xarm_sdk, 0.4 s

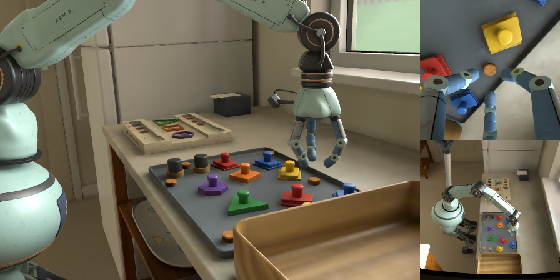R 535 -288 59, 0 0 -100, 100 9 0, 37, tips 0 -27 147, 23 14 147, -23 13 147. Base. Camera 43 -945 321, 36 90 -26, 92 -38 -5
arm.set_servo_cartesian([534.7, -288.1, 59.3, 180.0, -0.2, 95.0])
arm.set_gripper_position(223)
arm.move_thumb(0.0, -26.9, 147.1)
arm.move_index(22.9, 13.7, 147.0)
arm.move_middle(-22.7, 13.5, 146.8)
base.move(0.0, 0.0, 0.0)

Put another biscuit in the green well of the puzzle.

arm.set_servo_cartesian([534.3, -287.5, 22.3, 180.0, -0.3, 95.0])
arm.set_gripper_position(161)
arm.move_thumb(0.0, -20.9, 147.1)
arm.move_index(17.9, 10.7, 147.0)
arm.move_middle(-17.7, 10.5, 146.8)
